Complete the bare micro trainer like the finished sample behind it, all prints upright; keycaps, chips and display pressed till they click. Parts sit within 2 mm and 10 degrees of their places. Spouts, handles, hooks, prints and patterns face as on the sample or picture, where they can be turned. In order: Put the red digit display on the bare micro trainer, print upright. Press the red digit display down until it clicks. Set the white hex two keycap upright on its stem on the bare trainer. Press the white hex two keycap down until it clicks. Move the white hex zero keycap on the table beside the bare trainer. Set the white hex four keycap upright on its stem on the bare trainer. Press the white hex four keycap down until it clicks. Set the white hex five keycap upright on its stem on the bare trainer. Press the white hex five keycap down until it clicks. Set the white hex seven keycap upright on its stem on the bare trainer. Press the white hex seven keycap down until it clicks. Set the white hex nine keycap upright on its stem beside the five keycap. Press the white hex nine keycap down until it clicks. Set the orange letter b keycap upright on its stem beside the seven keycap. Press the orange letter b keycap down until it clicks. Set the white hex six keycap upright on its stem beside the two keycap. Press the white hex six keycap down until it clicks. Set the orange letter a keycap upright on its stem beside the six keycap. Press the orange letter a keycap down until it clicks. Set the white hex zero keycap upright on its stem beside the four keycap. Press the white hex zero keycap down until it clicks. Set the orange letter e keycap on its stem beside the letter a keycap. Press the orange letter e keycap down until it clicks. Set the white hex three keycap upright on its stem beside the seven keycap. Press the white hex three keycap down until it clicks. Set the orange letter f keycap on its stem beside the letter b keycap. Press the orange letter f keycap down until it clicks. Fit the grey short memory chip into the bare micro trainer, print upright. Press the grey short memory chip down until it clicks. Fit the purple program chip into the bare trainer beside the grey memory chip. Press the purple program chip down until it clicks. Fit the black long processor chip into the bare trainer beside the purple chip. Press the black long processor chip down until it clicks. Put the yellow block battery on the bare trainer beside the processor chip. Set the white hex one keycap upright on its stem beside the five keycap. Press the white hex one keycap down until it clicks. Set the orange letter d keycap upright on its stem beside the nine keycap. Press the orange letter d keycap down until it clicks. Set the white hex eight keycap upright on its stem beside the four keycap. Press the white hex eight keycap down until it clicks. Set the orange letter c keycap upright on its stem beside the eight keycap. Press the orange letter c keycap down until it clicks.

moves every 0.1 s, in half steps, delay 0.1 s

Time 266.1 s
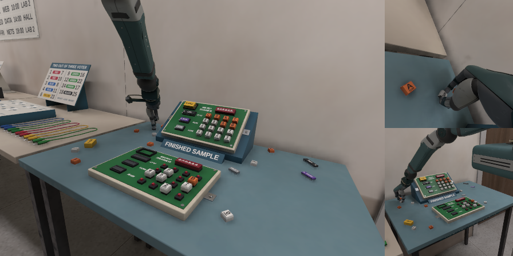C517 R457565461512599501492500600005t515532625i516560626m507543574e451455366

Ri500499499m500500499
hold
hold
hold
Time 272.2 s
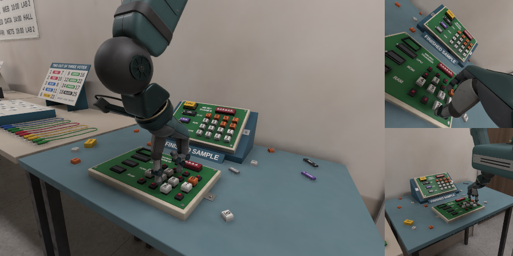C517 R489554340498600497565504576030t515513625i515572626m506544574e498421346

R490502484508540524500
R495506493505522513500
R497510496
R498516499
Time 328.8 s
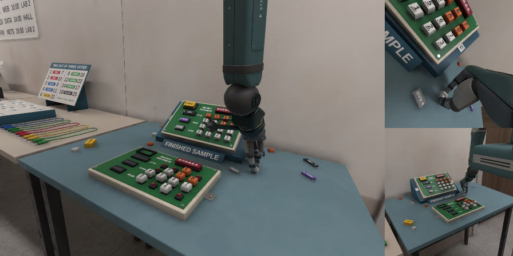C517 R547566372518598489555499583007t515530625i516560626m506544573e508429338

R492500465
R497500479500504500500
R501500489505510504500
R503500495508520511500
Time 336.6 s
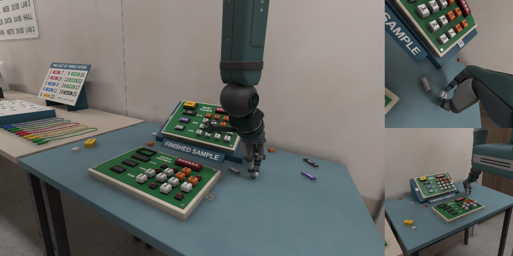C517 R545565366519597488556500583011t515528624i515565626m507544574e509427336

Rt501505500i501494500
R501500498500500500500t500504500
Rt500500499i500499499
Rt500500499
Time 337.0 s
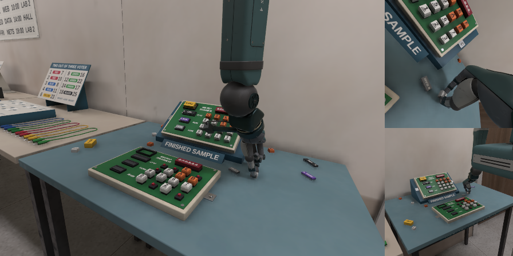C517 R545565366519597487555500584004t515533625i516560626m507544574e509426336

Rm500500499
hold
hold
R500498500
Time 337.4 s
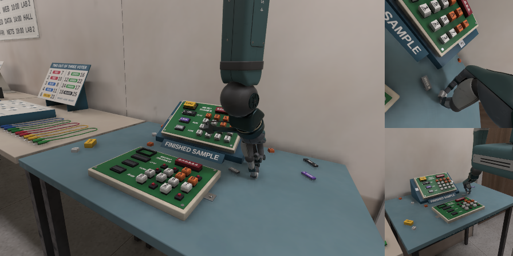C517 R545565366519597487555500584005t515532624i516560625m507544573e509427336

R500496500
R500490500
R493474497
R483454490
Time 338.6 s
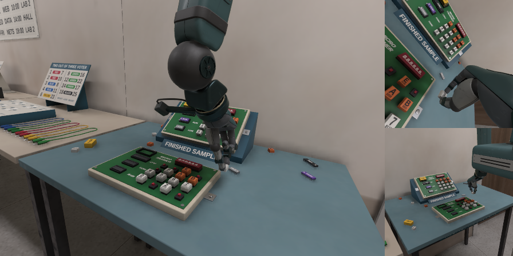C517 R516551346518598489554500584005t515532624i516560625m507544573e505412336

R409502436501498503500
R425506449499496502500
R453516469
R476524484
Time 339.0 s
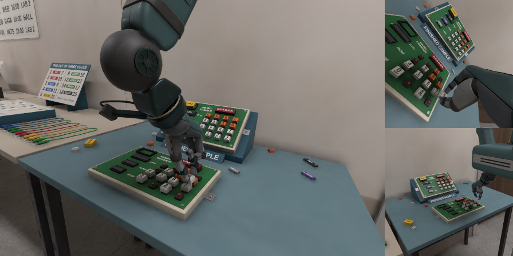C517 R497552333517598490553500585005t515532624i516560625m507544573e505420339

R493518497
hold
hold
hold
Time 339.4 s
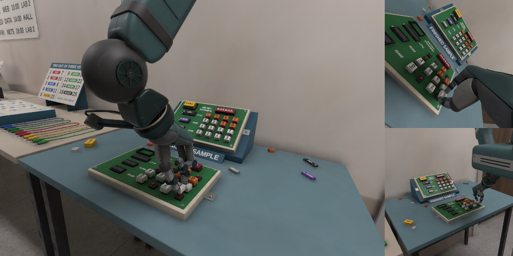C517 R494555331517598490552500585005t515532624i516560625m507544573e505426340

hold
R500504500
R498510499
R498514499500500500500
R500514500
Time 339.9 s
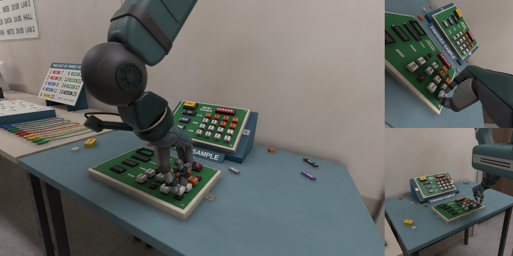C517 R494556331517598489552500585005t515532624i516560625m507544573e505427341

hold
hold
Rt501501500
hold
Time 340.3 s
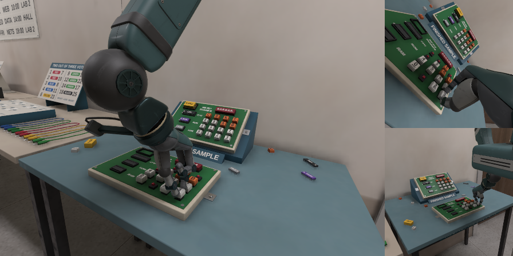C517 R494558331517598490552500585005t515532624i516560625m507544573e505429341

hold
Rt500501500i500499500
R500502500t500499500i500501500
Rt500496500i500503500
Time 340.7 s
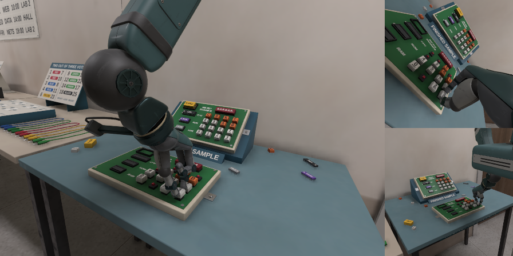C517 R494558331517598490552500585005t515532624i516560625m507544573e505428341

Rt500494500i500506500
R500500500t500491500i500513500m500500501
Ri500515500
Ri499516500
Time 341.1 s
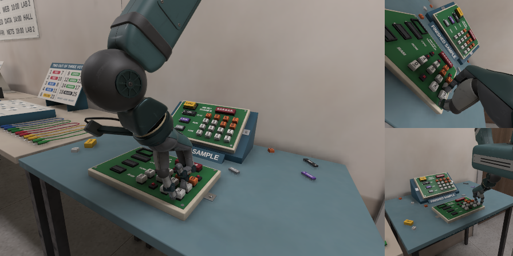C517 R494558331517598489552500585014t515525624i516563624m507544573e505429341

Ri499516501
Ri498515502
Ri498516502
Ri498517502
R505500504i498517502
R504494502i498518502
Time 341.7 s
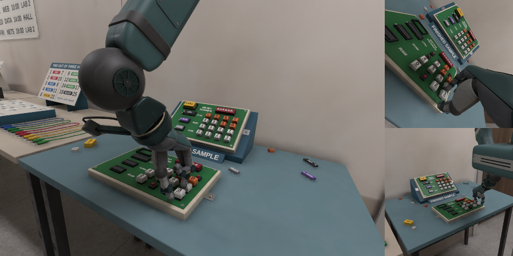C517 R493558331517598489552500585019t515522624i516567623m507544574e505429341

R502488501502504501500i498518502
R500484500505514509500i498517502
R496484494511530519500i500497500
R490488489517550530500i501488500
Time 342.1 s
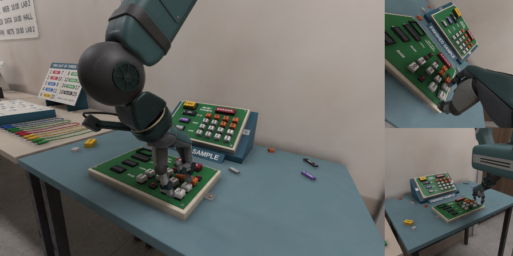C517 R493556331514599490555500583028t515522624i514585626m507544574e505426340

R487496485519562538500i501487499
R488500488517560535500
R490502489514546527500
R493506492508526515500
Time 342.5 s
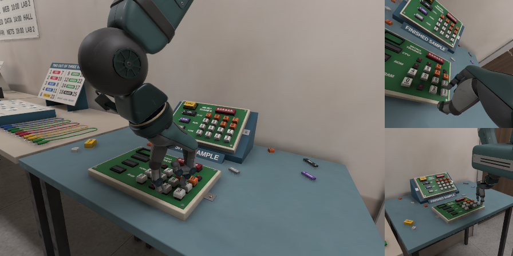C517 R490554329490599502582508557022t515522624i515573625m507544574e507423337

R497510496
R500516500500502500500
R502522501
R501524498
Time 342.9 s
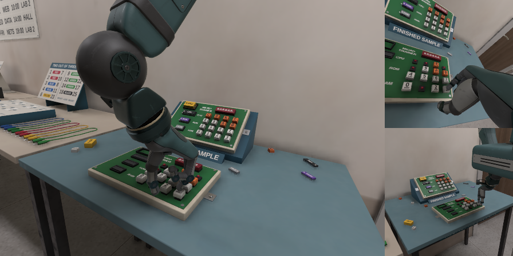C517 R489556328484598507587511547021t515522624i515572625m507544574e508425337

R498528499i500502501
R495526497
Ri500505502
Ri499507503
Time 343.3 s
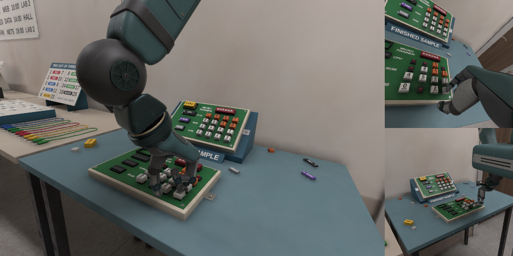C517 R490557329486599508588508547019t515522624i516567623m507544574e509427337

Ri499508503
Ri499509503
hold
R492522498t500501500i499507502
R492508498i499504502
R492492498m500500499
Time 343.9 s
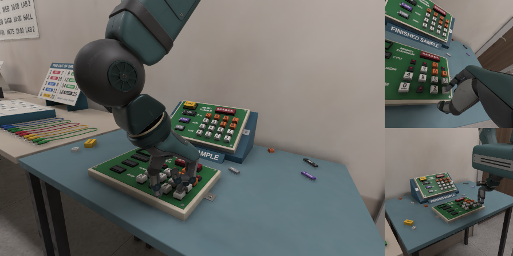C517 R490557328487599509588508547019t515522624i516568624m507544574e509428336

R496482500t500501500i499502501
R497476505497496501500t500502500i500499500
R490482526496482498500t499500500m499500501
R483492554496464494500t499500500i500499500
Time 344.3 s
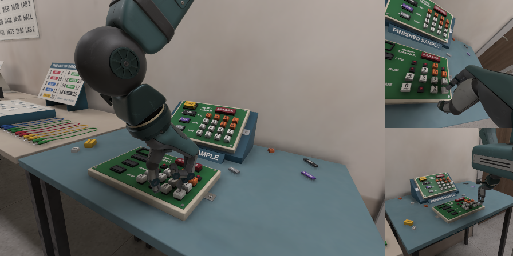C517 R489554328484599507587510548019t515524624i515571626m507544573e508423337

R473498589494446488500t500499500
R462500612494432484500m500500501
R456500630496426480500
R450500636497426479500
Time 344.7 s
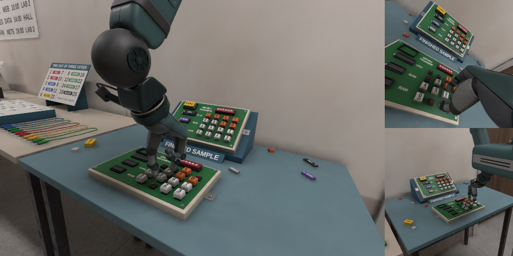C517 R485553344491600499566507575019t515523624i515571626m506544574e494417348

R451498640498430477500
R449500640500434476500
R449500640500438476500
R448500637500442476500
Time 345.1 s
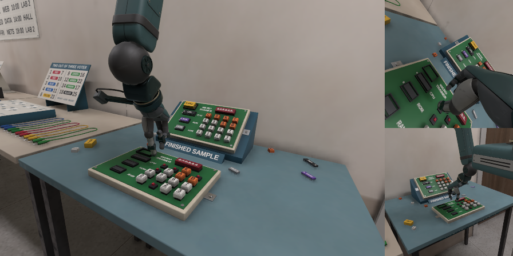C517 R477553368507600496529502596019t515523624i515571626m506544574e474413358

R450500638503446475500
R450502631505450476500
R456512614505460480500
R465522592502470486500
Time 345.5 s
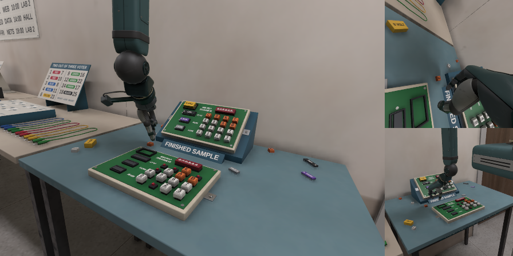C517 R467553399527596504485500599019t515523624i515571626m506544574e460413362

R478530556502484492500
R490532526
R495522506
hold
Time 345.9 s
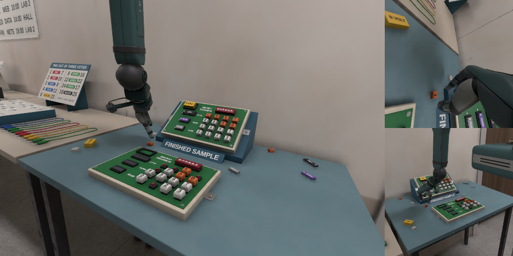C517 R463557412533594509471501596019t515523624i515571626m506544574e455420365

R498500499
hold
hold
hold
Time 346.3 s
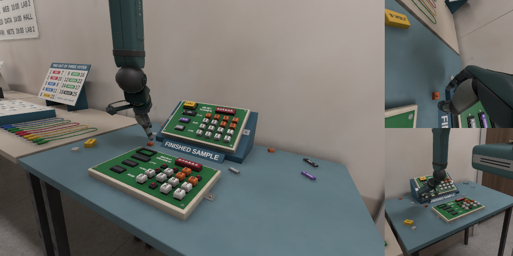C517 R462559412533594510471500596019t515523624i515571626m506544574e455422365

R500502500504494495500
R499504497508488488500
R495508496512478479500
R495512493516470470500
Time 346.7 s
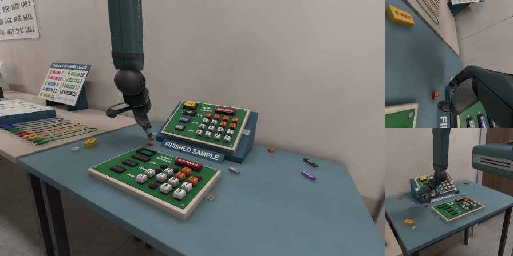C517 R462560412537592515466498594019t515523624i515571626m506544574e455423365

R495518493522462459500
R495522491525460452500
R495524493523468458500
R495526496516478472500
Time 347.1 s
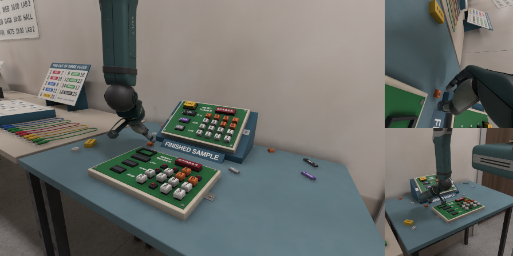C517 R462562412552577536445498583019t515523624i515571626m506544574e453431367

R496522498509490486500
R500514500
R501506498
R500502500500500500500
